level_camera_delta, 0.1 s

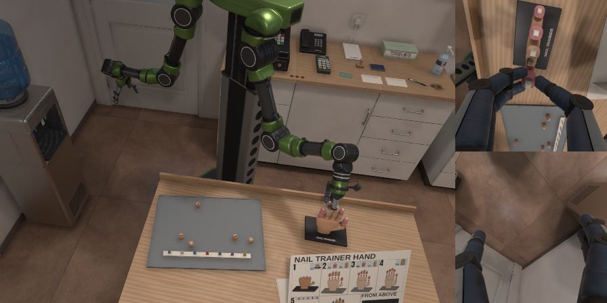R -529 1318 1739, 0 100 0, -72 0 -69, 126, tips 0 -75 146, 12 74 147, -12 74 147. L 476 1121 842, 0 100 4, -10 4 -99, 8, tips 0 12 144, 12 -13 146, -12 -14 146. Base. Camera 2182, 4 71 70, 100 -6 0

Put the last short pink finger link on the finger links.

R500500500 L511502499500498499492t500486494i500512495m500513495 B500500500
